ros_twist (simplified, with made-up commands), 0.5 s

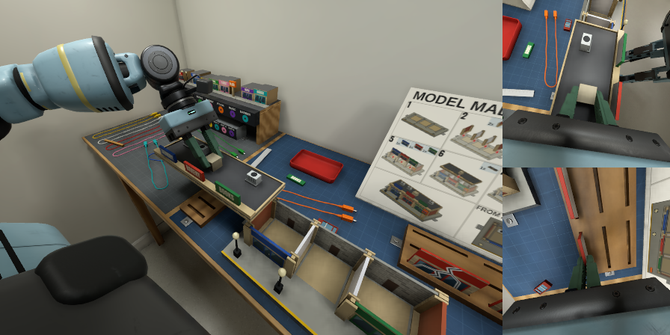R 517 -281 38, 0 -1 -100, 99 -11 0, 4. L 455 320 126, -6 -57 -82, -99 11 0, 30. Base. Camera 206 47 388, 65 43 -63, 55 -84 0

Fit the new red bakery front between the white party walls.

right_twist: {linear: {x: -0.009, y: 0.019, z: 0.156}, angular: {x: 0.00, y: 0.00, z: 0.00}}
right_gripper: {position: 0.000}
left_twist: {linear: {x: 0.000, y: 0.000, z: 0.000}, angular: {x: 0.00, y: 0.00, z: 0.00}}
left_gripper: {position: 0.000}
cmd_vel: {linear: {x: 0.000, y: 0.000}, angular: {z: 0.000}}
